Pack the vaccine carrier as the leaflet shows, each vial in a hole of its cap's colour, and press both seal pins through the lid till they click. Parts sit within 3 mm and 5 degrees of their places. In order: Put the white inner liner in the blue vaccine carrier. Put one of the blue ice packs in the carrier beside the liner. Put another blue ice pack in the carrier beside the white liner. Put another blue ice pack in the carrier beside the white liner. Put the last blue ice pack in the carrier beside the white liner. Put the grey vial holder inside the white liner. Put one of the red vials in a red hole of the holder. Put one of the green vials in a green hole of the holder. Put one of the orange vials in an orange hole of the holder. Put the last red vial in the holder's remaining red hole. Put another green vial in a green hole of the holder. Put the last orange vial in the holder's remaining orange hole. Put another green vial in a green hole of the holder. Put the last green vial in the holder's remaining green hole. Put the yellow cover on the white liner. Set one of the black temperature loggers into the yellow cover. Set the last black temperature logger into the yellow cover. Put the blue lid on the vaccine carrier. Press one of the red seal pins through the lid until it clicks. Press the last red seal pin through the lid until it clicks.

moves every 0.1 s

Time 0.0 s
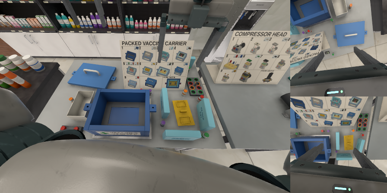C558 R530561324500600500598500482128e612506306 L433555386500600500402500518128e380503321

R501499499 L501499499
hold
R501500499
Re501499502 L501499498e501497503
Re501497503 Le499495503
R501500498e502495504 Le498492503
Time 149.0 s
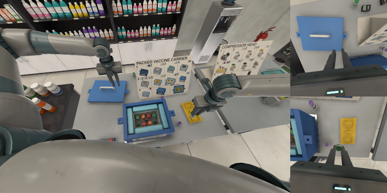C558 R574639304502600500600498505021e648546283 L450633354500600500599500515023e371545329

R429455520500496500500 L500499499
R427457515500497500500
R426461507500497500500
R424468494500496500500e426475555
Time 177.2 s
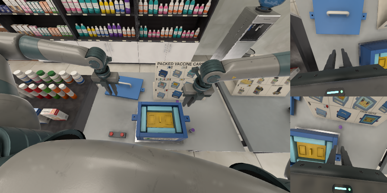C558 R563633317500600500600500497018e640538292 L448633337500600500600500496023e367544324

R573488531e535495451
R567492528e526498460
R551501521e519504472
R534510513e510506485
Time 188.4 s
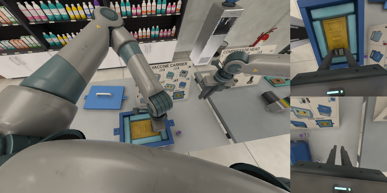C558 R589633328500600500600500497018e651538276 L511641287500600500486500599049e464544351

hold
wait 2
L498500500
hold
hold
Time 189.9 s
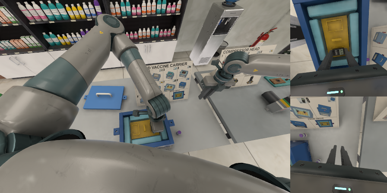C558 R589633328500600500600500497018e651538276 L510647288500600499484501599049e463549351

hold
hold
hold
L499500499500500500510
L499500499500500500508
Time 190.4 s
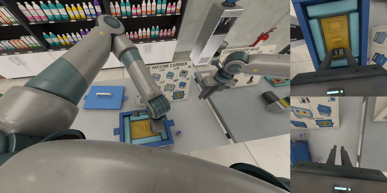C558 R589633328500600500600500497018e651538276 L510647288500600500484500599049e464549351

hold
hold
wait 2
L499487500
L498474504500501500500
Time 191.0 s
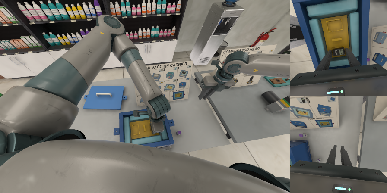C558 R589633328500600500600500497018e651538276 L510648288500600500484500599057e464549351

L494460520500509500500
L490453539500518500500
L485452558500528500500
L482455570500533500509
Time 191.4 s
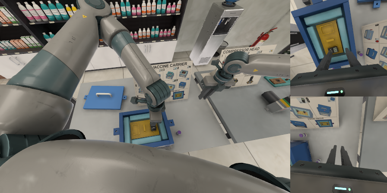C558 R589633329499600500600501497018e650538277 L508636295500600500495500600057e452534352

L481458577500536500500
L481459580500538500500
L481459581500539500500
L481460581501539500500
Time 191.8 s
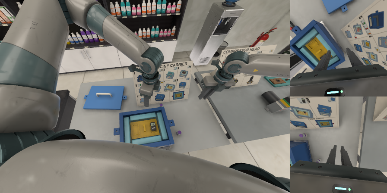C558 R589633328500600500600500497018e651538276 L503622322500600499537501593066e429522350

L480460581501539500500e452489489
L480461581501539500500e461493490
L479462581501539500500e470497492
L479464582501539500500e478502495
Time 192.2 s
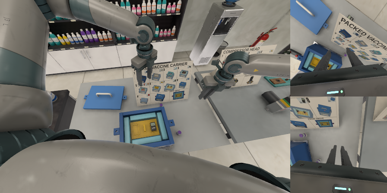C558 R589633328500600500600500497018e651538276 L498610347500600499572501570066e416520346

L479469584501539500500e486505498
L479476586501539500500e494509501
L479487587501540500500e503515505
L480500583501539500500e510521508
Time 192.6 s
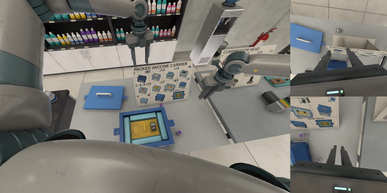C558 R589633328500600500600500497018e651538276 L492602371500600499592500540066e412522346

L483525567501531500500e512532511
L487551548501521500500e513539512
L492573528e510546511
L496585513e510550510
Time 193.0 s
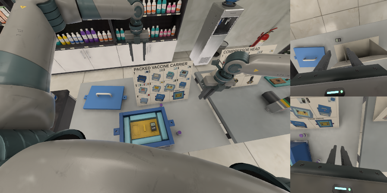C558 R589633328500600500600500497018e651538276 L488609391500600498600500509066e415532349

L498591504e509552508
L500593500e512553507
L500592498e513554505
L500588498e515552503
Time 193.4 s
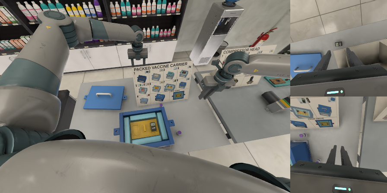C558 R589633328500600500600500497018e651538276 L487641394500600499600500507066e418547351

L499574498
L499556498
L500535498
hold
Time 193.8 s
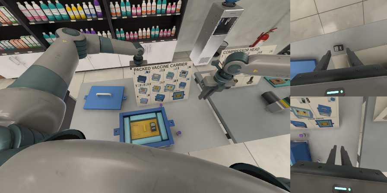C558 R589633328500600500600500497018e651539276 L487660394500600499600500507066e421560351

hold
hold
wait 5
L499498498
hold
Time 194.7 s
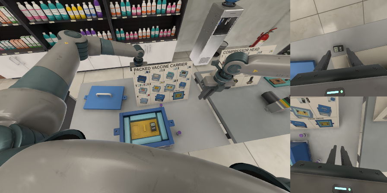C558 R589633328500600500600500497018e651539276 L487663394500600500600500507066e421561351

hold
hold
L499504499
L499509500
L499515500
